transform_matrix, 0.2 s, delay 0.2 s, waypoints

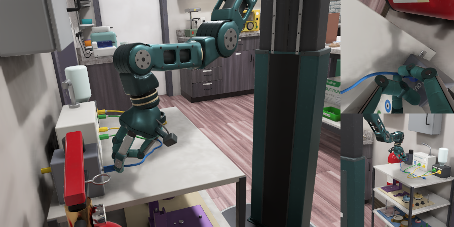R 620 -41 41, 44 -23 -87, 77 -40 50, 17, tips 0 29 106, 9 5 148, -9 5 147. Base. Camera 897 447 350, -63 -70 -33, -73 68 -7
matrix: 0.464 0.768 0.441 0.620 0.886 -0.403 -0.231 -0.041 0.000 0.498 -0.867 0.041; gripper: 0.017; thumb: 0.000 0.029 0.106; index: 0.009 0.005 0.148; middle: -0.009 0.005 0.147
base: 0.000 0.000 0.000

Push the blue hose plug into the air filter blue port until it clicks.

matrix: 0.464 0.768 0.442 0.627 0.886 -0.403 -0.230 -0.042 0.002 0.498 -0.867 0.041; gripper: 0.002; thumb: 0.000 0.030 0.106; index: -0.005 -0.002 0.138; middle: 0.005 -0.002 0.137
